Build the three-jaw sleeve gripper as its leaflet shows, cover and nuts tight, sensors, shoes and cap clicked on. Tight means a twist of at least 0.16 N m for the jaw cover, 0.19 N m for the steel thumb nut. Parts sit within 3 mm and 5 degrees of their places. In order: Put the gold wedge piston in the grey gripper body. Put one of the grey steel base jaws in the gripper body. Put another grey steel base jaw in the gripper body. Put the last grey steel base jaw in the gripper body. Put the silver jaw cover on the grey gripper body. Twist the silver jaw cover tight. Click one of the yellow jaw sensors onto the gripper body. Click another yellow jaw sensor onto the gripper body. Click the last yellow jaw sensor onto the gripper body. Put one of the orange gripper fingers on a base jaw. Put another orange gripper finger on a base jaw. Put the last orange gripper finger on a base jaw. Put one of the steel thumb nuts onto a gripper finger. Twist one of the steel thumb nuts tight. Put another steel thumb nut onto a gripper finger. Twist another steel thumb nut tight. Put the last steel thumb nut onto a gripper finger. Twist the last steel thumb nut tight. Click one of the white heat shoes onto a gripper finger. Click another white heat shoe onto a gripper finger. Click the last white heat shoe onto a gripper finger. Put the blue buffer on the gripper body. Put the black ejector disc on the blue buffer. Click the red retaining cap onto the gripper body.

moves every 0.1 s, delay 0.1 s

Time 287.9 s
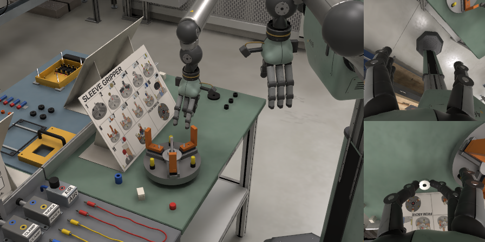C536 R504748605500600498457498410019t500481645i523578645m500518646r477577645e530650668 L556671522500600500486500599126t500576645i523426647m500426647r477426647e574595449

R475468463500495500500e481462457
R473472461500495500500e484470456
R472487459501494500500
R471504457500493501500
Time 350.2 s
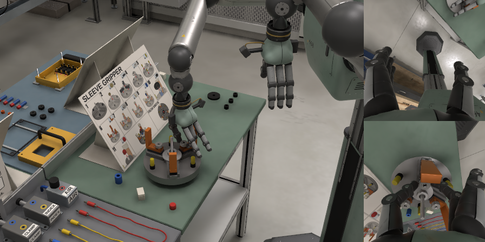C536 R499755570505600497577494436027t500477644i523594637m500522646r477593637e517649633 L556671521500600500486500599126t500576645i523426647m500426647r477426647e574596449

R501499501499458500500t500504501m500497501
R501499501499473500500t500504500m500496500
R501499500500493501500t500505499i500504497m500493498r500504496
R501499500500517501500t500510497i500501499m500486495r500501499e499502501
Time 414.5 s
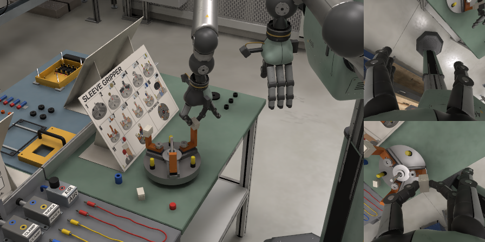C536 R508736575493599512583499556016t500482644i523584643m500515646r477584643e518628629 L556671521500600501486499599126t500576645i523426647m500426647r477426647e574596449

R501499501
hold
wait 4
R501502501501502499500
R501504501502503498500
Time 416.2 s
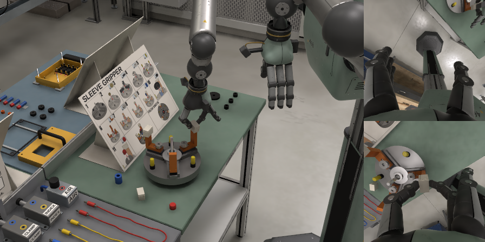C536 R508739575495599514584496554016t500482644i523584643m500515646r477584643e517631627 L556671521500600501486499599126t500576645i523426647m500426647r477426647e574596449

R502507502t500529484m500459474
R502509502t500530484m500458473r500505497
R501509501m500458472
R502509501
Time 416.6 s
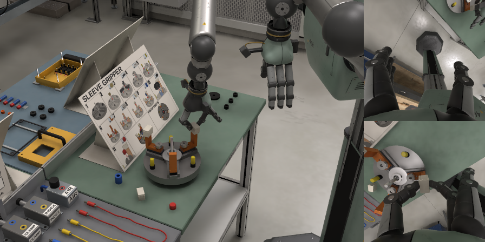C536 R508742575495599514584496554014t500483643i523585642m500515645r477588641e517632627 L556671521500600501486499599126t500576645i523426647m500426647r477426647e574596449

R502509501i500504498
R502511501
R502513501
hold
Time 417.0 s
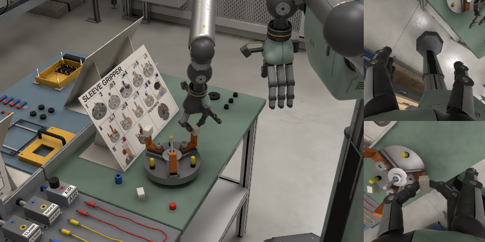C536 R508743575495599514584497554014t500484643i523588641m500515645r477589640e517634627 L556671521500600501486499599126t500576645i523426647m500426647r477426647e574596449

R503512501t500528485i500499500
hold
Ri500498501
R503511501i500495503
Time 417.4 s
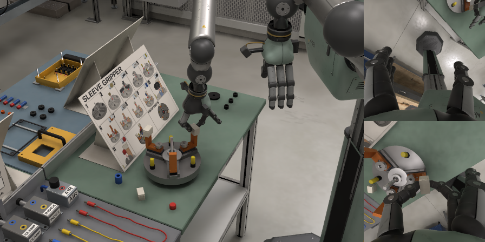C536 R508744575495599514584497554014t500484642i523587641m500515645r477589640e517634627 L556671521500600501486499599126t500576645i523426647m500426647r477426647e574596449

R503506501
R503500501
R503497501
R503496501
R503495501
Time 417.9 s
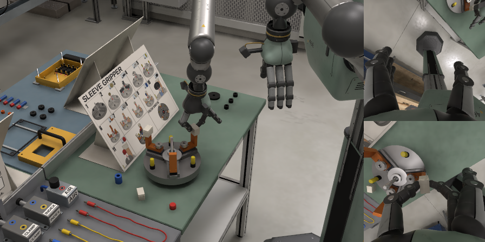C536 R508743575496599514584496554014t500483643i523582644m500515645r477589640e517633627 L555671521500600501486499599126t500576645i523426647m500426647r477426647e574596449

hold
R502496500
hold
R502497500500500500500t500523489m500467481
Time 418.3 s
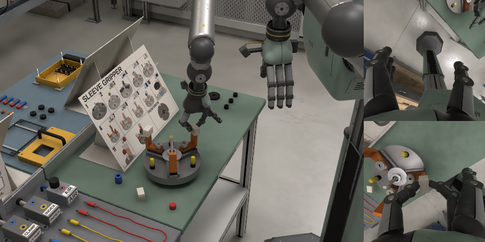C536 R508743575496599514584496554014t500483643i523582644m500514645r477589640e517633627 L556671521500600501486499599126t500576645i523426647m500426647r477426647e574596449

R502499500t500508497m500488495
R502500500t500499500m500500501
Rm500501500
hold
Rt500500499m500500499
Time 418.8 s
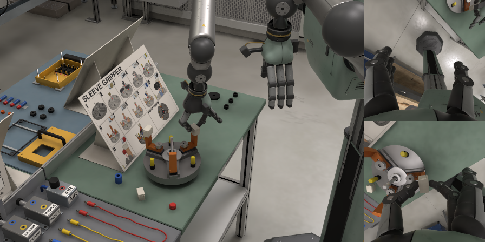C536 R508743575496599514584496554019t500480644i523582644m500516646r477589640e517633627 L556671522500600501486500599126t500576645i523426647m500426647r477426647e574596449

Rt500498500m500502500
R501499501t500496500m500504500
Rm500504500
Ri500501499r500501499
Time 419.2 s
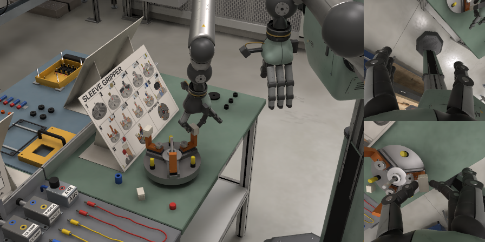C536 R508743575496599514584496554023t500478644i523582644m500519646r477589640e517633627 L556671521500600501486499599126t500576645i523426647m500426647r477426647e574596449

R501493501i500511493m500503500r500507495
R501481500t500499501i500515490m500503501r500506496
R490478509498500499500t500499501i500515489r500511491
R471484524495500498500i500511492m500502501e506490529
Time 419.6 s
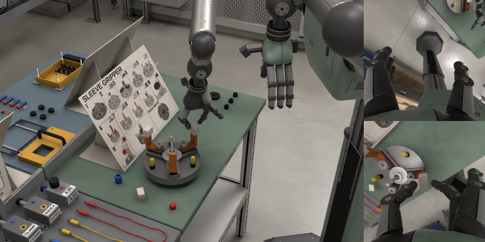C536 R508738575496599514584496554029t500476644i523593637m500522646r477593637e517631628 L556671521500600501486499599126t500576645i523426647m500426647r477426647e574596449

R457492536493500497500t500499500r500507494e508495538
R451494540492500497500i500504497r500505496
R456495536493500497500
R466495528495500498500i500501499
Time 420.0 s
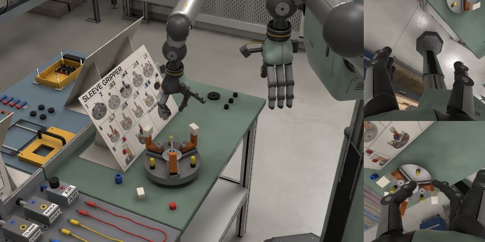C536 R489734590500600503584498554031t500475645i523602630m500523647r477602630e520628643 L556671522500600500486500599126t500576645i523426647m500426647r477426647e574596449

R479496516497500499500
R492498506
R500499500500500501500
Ri500502498
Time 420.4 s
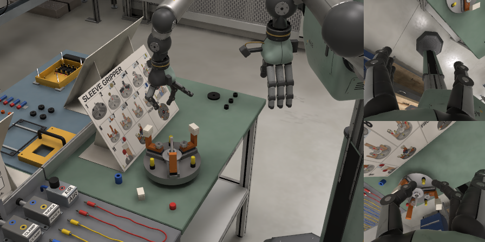C536 R481734595502600499584498555031t500474645i523601631m500523647r477602630e522629648 L556671522500600500486500599126t500576645i523426647m500426647r477426647e574596449

R501499500
B501503499
B503510496
B506521491
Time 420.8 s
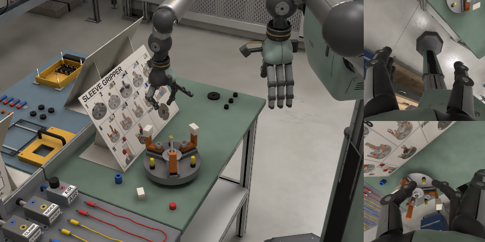C536 R481734595502600499584499554031t500474645i523601631m500523647r477602630e522629647 L556671521500600500486500599126t500576645i523426647m500426647r477426647e574596449

R501499497500500500500 B510532487
B513542484
Ri500503497 B516551481
B518556478
